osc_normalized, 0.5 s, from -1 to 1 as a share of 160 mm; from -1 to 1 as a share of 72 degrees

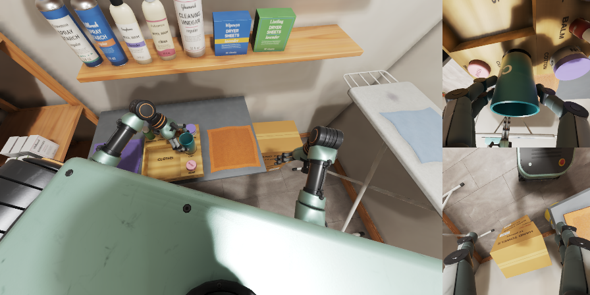R 432 -237 92, 0 0 -100, 0 100 0, 126, tips 0 -75 146, 12 74 147, -12 74 147. L 403 264 125, 7 -49 -87, 99 15 0, 59, tips 0 38 145, 12 -37 147, -12 -37 147. Base. Camera 114 18 728, 44 12 -89, 26 -97 0

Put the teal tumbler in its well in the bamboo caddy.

[0.000, 0.000, 0.000, 0.000, 0.000, 0.000, -1.00, 0.000, 0.000, 0.000, 0.000, 0.000, 0.000, 0.000, 0.000, 0.000, 0.004, -0.001, -0.122, 0.000, 0.000, 0.000, 0.31, 0.000, 0.000, 0.000, 0.000, 0.000, 0.000, 0.000, 0.000, 0.000, 0.000, 0.000, 0.000]
